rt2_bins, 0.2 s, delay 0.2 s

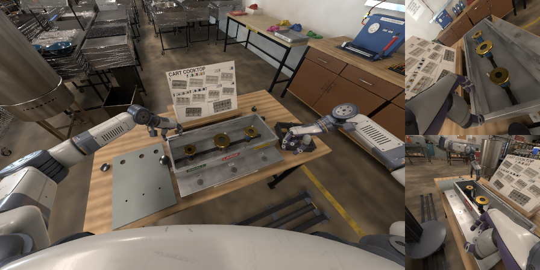R 441 -389 1012, -44 23 -87, 46 89 0, 17, tips 15 24 124, 15 70 125, 6 43 74, -10 40 66, -21 39 59. L 566 158 953, 0 1 -100, -51 86 0, 64, tips 15 -7 125, 24 -86 125, 6 -86 126, -10 -40 66, -21 -39 59. Base. Head 0 52. Camera 125 0 1525, 62 0 -79, 0 -100 0

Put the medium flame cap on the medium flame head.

0 128 128 128 128 128 128 210 128 128 128 128 128 128 128 128 128 128 128 128 128 128 128 139 146 125 127 127 154 77 128 128 128 128 128 128 128 128 128 128 128 128 128 128 128 128 128 128 128 128
